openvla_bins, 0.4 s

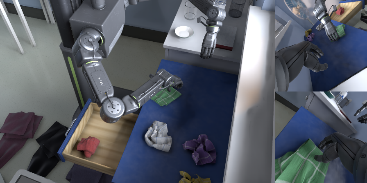R 182 -19 1427, 5 62 78, 64 -62 45, 29, tips 13 19 105, 18 60 106, 3 60 105, -11 61 102, -23 62 92. L 341 -195 1390, 3 63 77, 35 -73 58, 29, tips 13 -19 104, 18 -60 105, 3 -60 105, -10 -61 102, -23 -63 92. Base. Camera 1217, -3 -64 -77

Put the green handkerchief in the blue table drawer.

127 129 129 128 128 128 92 128 128 128 128 128 128 128 128 128 128 128 128 128 128 128 128 128 128 128 128 128 93 128 128 128 128 128 128 128 128 128 128 128 128 128 128 128 128 128 128
